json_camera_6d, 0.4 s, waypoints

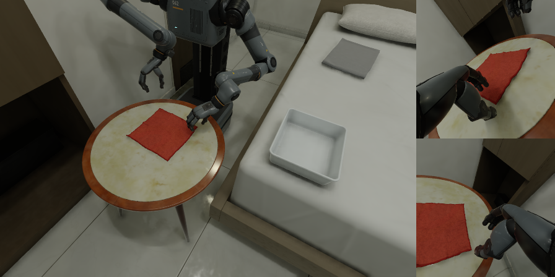R -258 -246 974, 8 79 61, -94 27 -22, 52, tips 16 12 124, 27 81 125, 6 81 125, -16 81 121. L -54 -72 966, -26 63 73, 87 -18 47, 52, tips 17 -12 124, 27 -81 125, 6 -81 125, -16 -81 121. Camera 1285, 3 -64 -77
{"right": {"position": [-0.258, -0.246, 0.974], "rotation": [0.336, 0.553, -0.763, -0.939, 0.265, -0.221], "gripper": 0.052, "thumb": [0.016, 0.012, 0.124], "index": [0.027, 0.081, 0.125], "middle": [0.006, 0.081, 0.125], "ring": [-0.016, 0.081, 0.121]}, "left": {"position": [-0.054, -0.072, 0.966], "rotation": [-0.428, -0.755, 0.497, 0.866, -0.184, 0.466], "gripper": 0.052, "thumb": [0.017, -0.012, 0.124], "index": [0.027, -0.081, 0.125], "middle": [0.006, -0.081, 0.125], "ring": [-0.016, -0.081, 0.121]}}

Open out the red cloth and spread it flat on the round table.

{"right": {"position": [-0.260, -0.263, 0.948], "rotation": [0.427, 0.584, -0.690, -0.903, 0.311, -0.296], "gripper": 0.052, "thumb": [0.017, 0.012, 0.124], "index": [0.026, 0.081, 0.125], "middle": [0.006, 0.081, 0.125], "ring": [-0.016, 0.082, 0.121]}, "left": {"position": [-0.041, -0.106, 0.910], "rotation": [-0.489, -0.709, 0.508, 0.842, -0.229, 0.489], "gripper": 0.052, "thumb": [0.017, -0.012, 0.123], "index": [0.026, -0.081, 0.125], "middle": [0.006, -0.081, 0.125], "ring": [-0.016, -0.081, 0.122]}}
